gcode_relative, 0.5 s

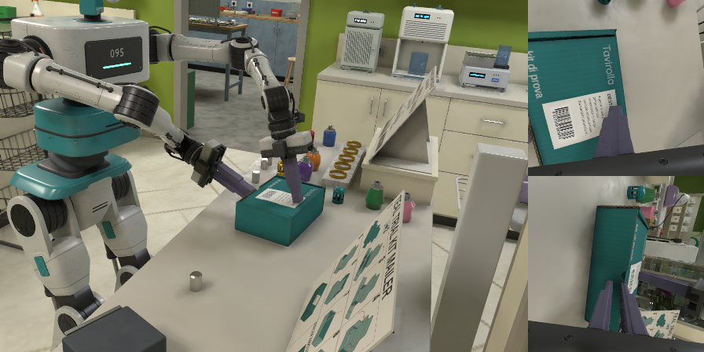R 504 105 868, 93 1 -37, 37 0 93, 13. L 650 106 894, 33 0 -94, 94 1 33, 0. Base. Camera 1066 -954 1415, -41 83 -38, 88 47 8

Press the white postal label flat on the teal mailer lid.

T1 G91 G1 X0.8 Y0.3 Z0.0 A0.0 B0.0 C0.0 S13.3
T2 G91 G1 X-39.2 Y0.2 Z-2.5 A-0.3 B8.7 C0.1 S0.0
M100 (base) 0.3 -0.1 0.0
